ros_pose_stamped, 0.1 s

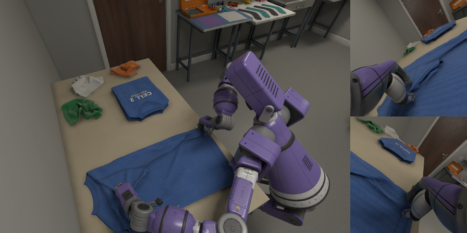R 377 99 828, 5 -2 -100, 93 -35 6, 24, tips 15 28 124, 21 66 125, 4 66 125, -13 67 122. L 424 600 829, 34 -6 -94, -92 17 -34, 25, tips 15 -27 124, 21 -67 125, 4 -67 125, -12 -68 121. Base. Camera 50 745 1697, 43 -53 -73, -76 -65 2
right_pose: {position: {x: 0.3769, y: 0.0986, z: 0.8277}, orientation: {x: 0.822, y: 0.568, z: 0.017, w: 0.022}}
right_gripper: {position: 0.0235}
right_thumb: {thumb_x: 0.0147, thumb_y: 0.0278, thumb_z: 0.1244}
right_index: {index_x: 0.0209, index_y: 0.0663, index_z: 0.1252}
right_middle: {middle_x: 0.0039, middle_y: 0.0663, middle_z: 0.1251}
right_ring: {ring_x: -0.0130, ring_y: 0.0669, ring_z: 0.1219}
left_pose: {position: {x: 0.4235, y: 0.6003, z: 0.8292}, orientation: {x: -0.629, y: 0.758, z: -0.133, w: 0.111}}
left_gripper: {position: 0.0249}
left_thumb: {thumb_x: 0.0151, thumb_y: -0.0269, thumb_z: 0.1241}
left_index: {index_x: 0.0207, index_y: -0.0667, index_z: 0.1253}
left_middle: {middle_x: 0.0040, middle_y: -0.0668, middle_z: 0.1252}
left_ring: {ring_x: -0.0122, ring_y: -0.0676, ring_z: 0.1214}
base: {forward: 0.0000, left: 0.0000, turn_left: 0.000}

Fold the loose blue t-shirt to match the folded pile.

right_pose: {position: {x: 0.3742, y: 0.1002, z: 0.8307}, orientation: {x: 0.822, y: 0.568, z: 0.017, w: 0.022}}
right_gripper: {position: 0.0316}
right_thumb: {thumb_x: 0.0147, thumb_y: 0.0228, thumb_z: 0.1244}
right_index: {index_x: 0.0209, index_y: 0.0703, index_z: 0.1252}
right_middle: {middle_x: 0.0039, middle_y: 0.0703, middle_z: 0.1251}
right_ring: {ring_x: -0.0130, ring_y: 0.0709, ring_z: 0.1219}
left_pose: {position: {x: 0.4201, y: 0.6013, z: 0.8342}, orientation: {x: -0.629, y: 0.757, z: -0.133, w: 0.112}}
left_gripper: {position: 0.0323}
left_thumb: {thumb_x: 0.0151, thumb_y: -0.0234, thumb_z: 0.1241}
left_index: {index_x: 0.0207, index_y: -0.0707, index_z: 0.1253}
left_middle: {middle_x: 0.0040, middle_y: -0.0708, middle_z: 0.1252}
left_ring: {ring_x: -0.0122, ring_y: -0.0716, ring_z: 0.1214}
base: {forward: 0.0001, left: 0.0001, turn_left: 0.000}
